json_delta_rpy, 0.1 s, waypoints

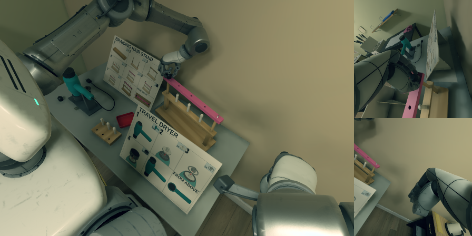R 367 -361 480, 23 -10 -97, 97 2 23, 0, tips 23 48 87, 19 51 134, 6 47 80, -10 43 71. L 661 194 284, 0 0 -100, 56 -83 0, 20, tips 15 -30 134, 26 -67 136, 7 -67 135, -11 -44 71. Base. Camera 102 -264 861, 52 34 -78, 66 -75 11

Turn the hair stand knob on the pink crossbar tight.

{"right": {"position": {"x": 0.3, "y": 0.1, "z": 0.0}, "rotation": {"roll": 0.0, "pitch": -0.1, "yaw": -0.3}, "thumb": {"thumb_x": 0.4, "thumb_y": 0.2, "thumb_z": 0.3}, "index": {"index_x": -0.1, "index_y": -0.1, "index_z": 0.3}, "middle": {"middle_x": -0.1, "middle_y": -0.1, "middle_z": -0.1}, "ring": {"ring_x": -0.1, "ring_y": -0.2, "ring_z": 0.5}}, "left": {"position": {"x": 0.4, "y": -0.4, "z": 0.7}, "grip": 0.04, "thumb": {"thumb_x": 1.5, "thumb_y": -15.0, "thumb_z": -3.9}, "index": {"index_x": -1.1, "index_y": 4.6, "index_z": -1.7}, "middle": {"middle_x": 0.0, "middle_y": 5.8, "middle_z": -2.4}, "ring": {"ring_x": 0.0, "ring_y": 0.0, "ring_z": -2.9}}, "base": {"forward": 0.0, "left": -0.7, "turn_left": 0.0}}
